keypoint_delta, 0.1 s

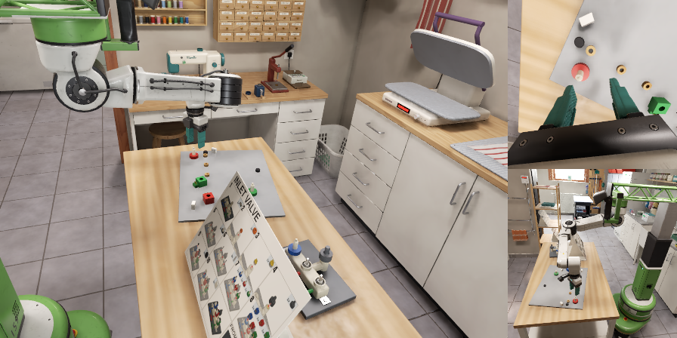R -191 675 1255, 0 100 0, 78 0 -63, 54. Base. Camera 769, 4 53 85, 100 -7 0

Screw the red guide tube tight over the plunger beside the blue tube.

R487514518498500496505500505 B500500500
